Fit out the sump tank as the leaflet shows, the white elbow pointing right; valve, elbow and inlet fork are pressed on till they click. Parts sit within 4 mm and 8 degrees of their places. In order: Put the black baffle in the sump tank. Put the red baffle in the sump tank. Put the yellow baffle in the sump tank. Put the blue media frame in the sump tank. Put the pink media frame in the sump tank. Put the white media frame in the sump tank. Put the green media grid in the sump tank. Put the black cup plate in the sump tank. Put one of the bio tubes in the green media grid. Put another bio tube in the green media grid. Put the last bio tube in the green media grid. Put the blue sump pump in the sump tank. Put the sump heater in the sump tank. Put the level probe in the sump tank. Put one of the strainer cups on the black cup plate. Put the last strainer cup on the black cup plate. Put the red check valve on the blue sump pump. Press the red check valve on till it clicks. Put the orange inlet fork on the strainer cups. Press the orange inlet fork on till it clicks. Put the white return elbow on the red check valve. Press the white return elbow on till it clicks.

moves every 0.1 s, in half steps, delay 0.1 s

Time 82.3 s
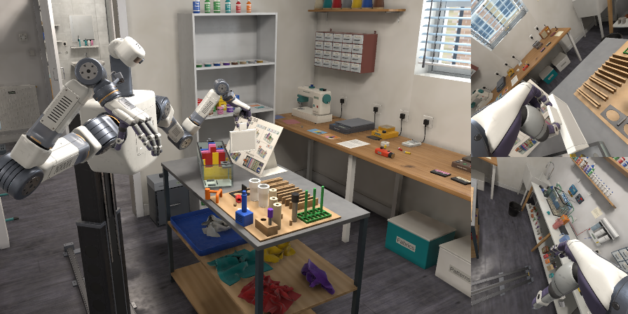C519 R437583518500600500597500474096t515488623i521606624m504606625r487607622l472604602e363596500 L509633772502600500404502472023t515481624i516431626m506455562r490458556l478459551e433646756

L426474576500506500500e443474525
L428474576500506500500e442470523
L428474576500508500500e440464523
L426474576502508499500e443462520
L426476576502506499500e450464516
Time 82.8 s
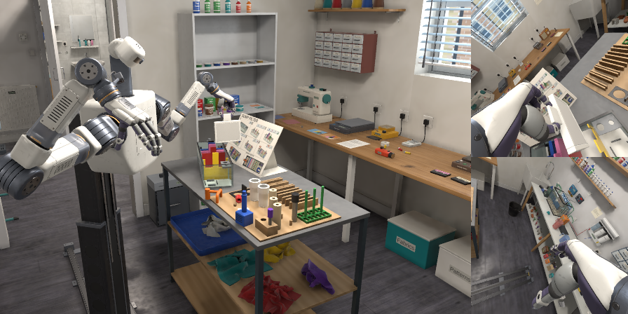C519 R437583518500600500597500474096t515488623i521606624m504606625r487607622l472604602e363596500 L489626793503600500402503478023t515481624i516431626m506455562r490458556l478459551e416638763

L428482571501506502500e452464515
L437494564501506502500e463474510
L446506555500504500500e478488503
L462522539500504500500
L476538524
